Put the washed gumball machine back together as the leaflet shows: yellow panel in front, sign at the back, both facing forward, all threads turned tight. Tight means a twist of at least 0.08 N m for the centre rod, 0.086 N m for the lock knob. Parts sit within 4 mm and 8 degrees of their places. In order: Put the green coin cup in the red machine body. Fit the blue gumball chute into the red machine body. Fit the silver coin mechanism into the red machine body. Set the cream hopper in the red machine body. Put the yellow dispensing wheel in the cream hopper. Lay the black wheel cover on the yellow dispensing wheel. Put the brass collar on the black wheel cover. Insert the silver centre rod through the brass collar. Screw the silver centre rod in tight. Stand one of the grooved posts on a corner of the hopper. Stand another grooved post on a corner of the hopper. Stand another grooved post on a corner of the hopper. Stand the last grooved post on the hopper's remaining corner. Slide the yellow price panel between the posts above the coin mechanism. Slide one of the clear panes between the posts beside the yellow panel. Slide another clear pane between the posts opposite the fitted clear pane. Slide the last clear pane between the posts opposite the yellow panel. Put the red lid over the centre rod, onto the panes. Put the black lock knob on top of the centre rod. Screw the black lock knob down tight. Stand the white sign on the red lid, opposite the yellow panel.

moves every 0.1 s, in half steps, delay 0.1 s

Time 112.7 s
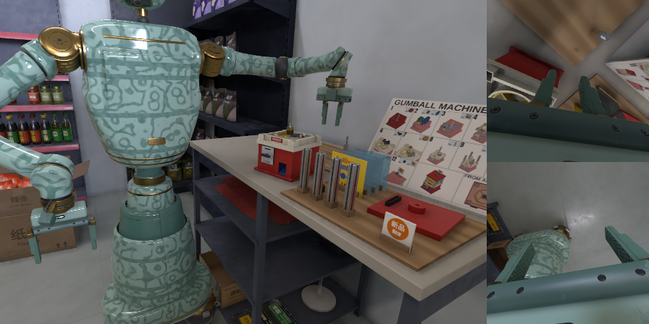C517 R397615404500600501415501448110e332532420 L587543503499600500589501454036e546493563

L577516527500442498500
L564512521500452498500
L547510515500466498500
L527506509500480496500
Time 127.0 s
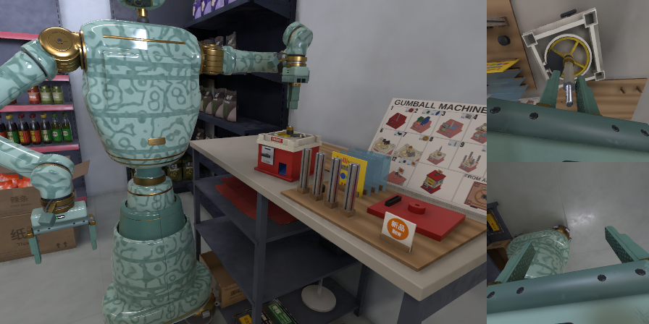C517 R397615404500600501415501448110e332532420 L546527489500600500474500597025e547488560

hold
hold
L500498502500546500488
L498498502500592500500
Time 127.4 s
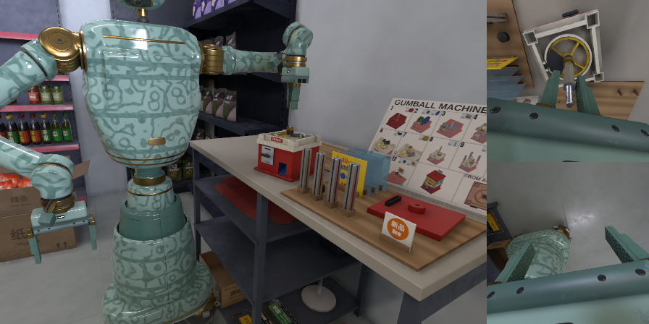C517 R397615404500600501415501448110e332532420 L546528489500600500473500596025e547488560

L498498498498610500500
L498498498500610500500
L498498500500612500500
L498498500500610500500
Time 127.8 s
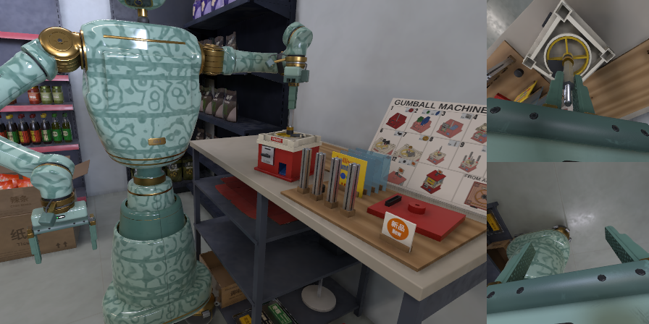C517 R397615404500600501415501448110e332532420 L547528489500600500544500590015e547489560

L498498500498610500500
L498498500498612500500
L498498500500612500500
L498498500500612500500
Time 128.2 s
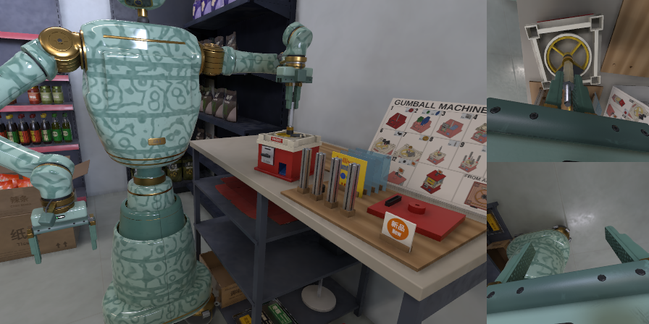C517 R397615404500600501415501448110e332532420 L546528489500600500596500530015e547489560

L498498500500610500500
L500498500500610500500
L500498500500610500500
L500498500498612500500
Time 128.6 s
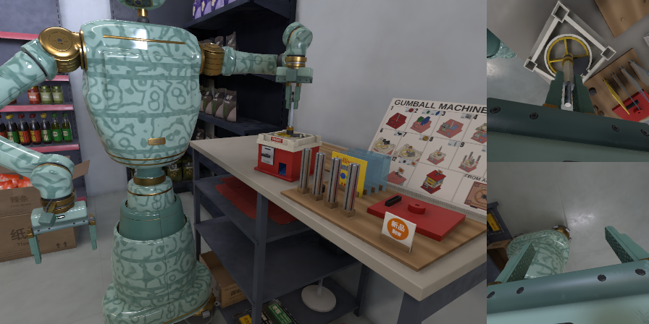C517 R397615404500600501415501448110e332532420 L546528489500600500587500450015e547491559

L500498500498612500500
L500498500500610498500
L500498498500610498500e500502496
L500498498500610500500
